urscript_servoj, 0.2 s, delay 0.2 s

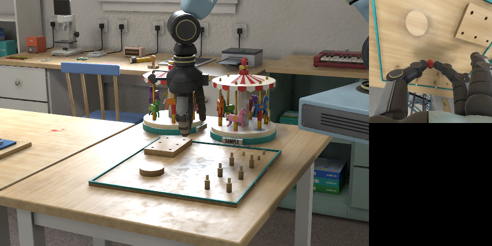R joints -23 27 16 123 -20 32 110, 499 303 137, 4 -5 -100, 57 -82 7, 13, tips 0 -19 176, 30 102 173, 0 17 178, -30 99 174. Torso joints 481. Base. Camera -646 1410 575, 70 -67 -26, -70 -72 -1
servoj([-0.4085, 0.4769, 0.2714, 2.1450, -0.3575, 0.5666, 1.9169])
rq_move(233)
set_thumb([0.000, -0.019, 0.176])
set_index([0.030, 0.102, 0.173])
set_middle([0.000, 0.017, 0.178])
set_ring([-0.030, 0.099, 0.174])
set_torso([0.481])
set_base([0.000, 0.000, 0.0000])

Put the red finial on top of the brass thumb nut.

servoj([-0.2131, 0.4452, 0.2893, 2.0301, -0.2999, 0.6979, 1.6680])
rq_move(255)
set_thumb([0.000, -0.008, 0.172])
set_index([0.030, 0.100, 0.174])
set_middle([0.000, -0.001, 0.171])
set_ring([-0.030, 0.096, 0.176])
set_base([0.000, 0.000, -0.0003])
